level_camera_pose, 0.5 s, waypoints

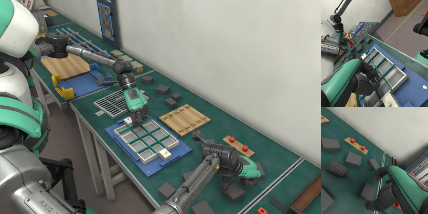R 210 618 475, 1 100 1, 85 -2 53, 63, tips 15 8 124, 24 86 125, 6 85 125, -10 40 67, -22 39 59. L -110 624 771, 6 100 -5, -43 7 90, 0, tips 15 -39 124, 24 -55 125, 6 -51 125, -11 -42 57, -22 -42 53. Base. Camera 670, -1 58 82, 100 2 0
R552655369501600501585498553063t500500500i500500500m500500500r500500500l500500500 L473656443506600495457507590000t500500500i500500500m500500500r500500500l500500500 B500500500

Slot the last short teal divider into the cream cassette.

R552656368501600501585498553063 L473656443504600495457507590000t499493498i500502499m500504498l501501501
